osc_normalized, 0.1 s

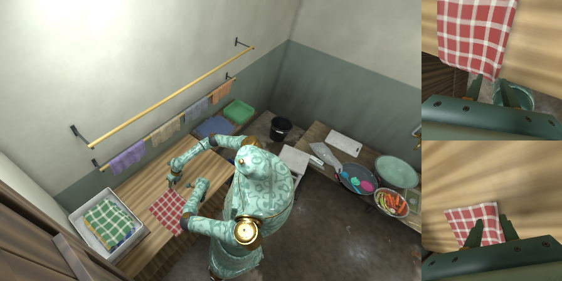R 517 -164 869, 19 24 -95, -51 -81 -30, 38. L 330 -47 871, 17 22 -96, -51 -82 -28, 39. Base. Camera 190 571 2275, 7 -64 -76, -99 -15 4

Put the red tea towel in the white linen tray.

[0.009, 0.017, 0.042, -0.046, 0.026, -0.001, 0.23, 0.009, 0.015, 0.041, -0.041, 0.024, -0.001, 0.24, 0.000, 0.000, 0.000]
